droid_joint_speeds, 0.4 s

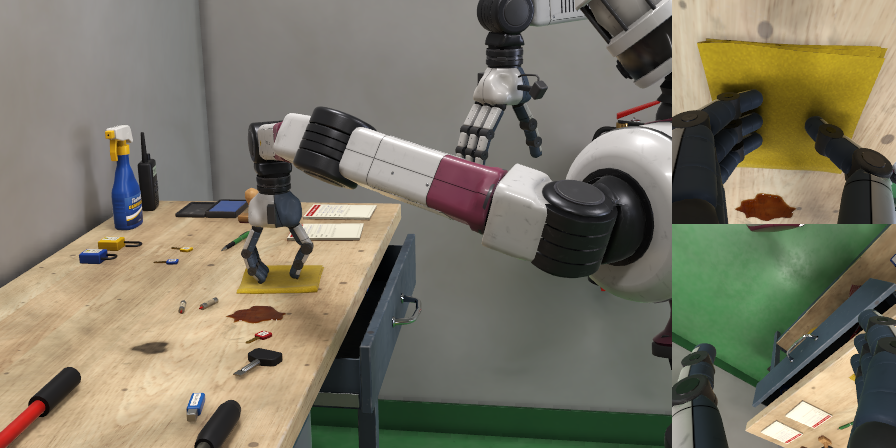R joints 152 11 76 93 -44 -86 -15, 459 25 1128, 0 0 -100, 0 100 0, 126, tips 0 -75 145, 23 74 147, 0 74 147, -23 74 147. L joints 123 29 56 55 -63 -80 71, 726 314 920, 0 0 -100, -61 -79 0, 39, tips 0 29 145, 23 -28 146, 0 -28 146, -23 -28 146. Torso joints 135. Camera -675 1112 1451, 80 -53 -27, -56 -83 -4

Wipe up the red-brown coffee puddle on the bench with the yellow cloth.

[-0.06, 0.37, -0.16, 0.77, -0.51, 0.68, 0.14, 0.18, 0.000, 0.037, -0.001, 0.000, -0.038, -0.001, 0.000, -0.038, -0.001, 0.000, -0.038, -0.001, 0.23, 0.52, -0.02, 0.81, -0.22, 0.08, 0.27, 0.68, 0.000, 0.003, 0.002, 0.000, 0.000, 0.000, 0.000, 0.000, 0.000, 0.000, 0.000, 0.000, 0.001]
